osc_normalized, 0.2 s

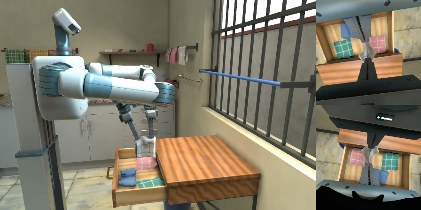R 398 35 921, 35 -1 -94, 0 -100 1, 3. L 484 35 922, 4 0 -100, 0 100 0, 2. Base. Camera 348 -1076 1372, 15 96 -23, 99 -16 -1

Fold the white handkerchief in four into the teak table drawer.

[0.056, 0.051, -0.003, 0.000, 0.000, 0.000, 1.00, 0.057, 0.054, -0.002, 0.000, 0.000, 0.000, 0.93, -0.061, -0.055, 0.001]
